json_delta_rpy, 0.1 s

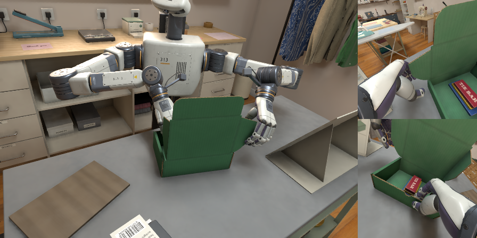R 497 -11 54, 2 29 -96, 97 21 9, 0, tips 17 39 123, 21 51 125, 5 51 123, -12 49 122, -27 50 110. L 598 197 122, 10 -46 -88, -99 -15 -4, 35, tips 15 -22 124, 21 -73 125, 4 -72 125, -13 -72 122, -28 -74 109. Base. Camera 1174 -130 562, -83 15 -54, 11 99 10

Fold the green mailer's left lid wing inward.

{"right": {"position": {"x": 0.0, "y": -0.2, "z": -0.4}, "thumb": {"thumb_x": 0.8, "thumb_y": 1.2, "thumb_z": -1.1}, "index": {"index_x": 0.1, "index_y": 1.1, "index_z": 1.1}, "middle": {"middle_x": 0.0, "middle_y": -1.1, "middle_z": 0.0}, "ring": {"ring_x": -0.4, "ring_y": 1.5, "ring_z": 0.5}}, "left": {"position": {"x": -8.1, "y": -1.7, "z": -0.3}, "rotation": {"roll": 0.0, "pitch": 0.0, "yaw": 0.5}}}
